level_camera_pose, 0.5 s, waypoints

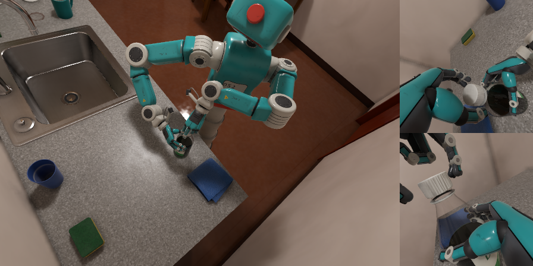R 101 678 358, 97 22 -9, -9 0 -100, 59, tips 10 -6 81, 15 65 83, 3 61 84, -8 62 81, -19 61 71. L 97 606 363, 0 100 0, 50 0 87, 41, tips 10 -5 82, 16 -57 83, 4 -56 82, -6 -26 44, -14 -26 39. Camera 787, 19 85 50, 98 -22 0
R525669339597522491491500400059t500500500i500500500m500500500r500500500l500500500 L524651341500600500550500587041t500500500i500500500m500500500r500500500l500500500

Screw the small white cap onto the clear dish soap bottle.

R525670340597522491491500400044t500535499i499486501m500489498r501493500l500498501 L525652341500600500497500600030t500493500i500507500m500507500
